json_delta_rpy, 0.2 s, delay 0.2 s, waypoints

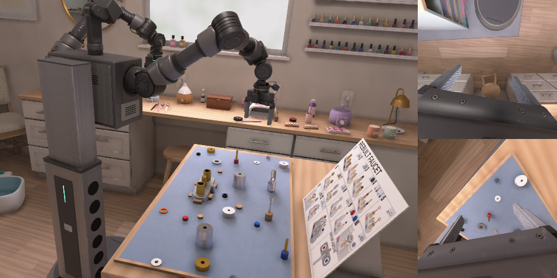R 325 -641 198, 0 0 -100, -28 -96 0, 110. L 457 -20 259, 0 0 -100, 0 100 0, 110. Base. Camera -998 -1032 619, 84 39 -36, 44 -89 6

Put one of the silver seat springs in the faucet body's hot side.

{"right": {"position": {"x": -4.8, "y": -5.1, "z": -3.3}, "rotation": {"roll": 0.0, "pitch": 0.0, "yaw": 5.0}}, "left": {"position": {"x": 0.0, "y": -0.1, "z": -0.3}}, "base": {"forward": 0.3, "left": 0.0, "turn_left": 0.0}}
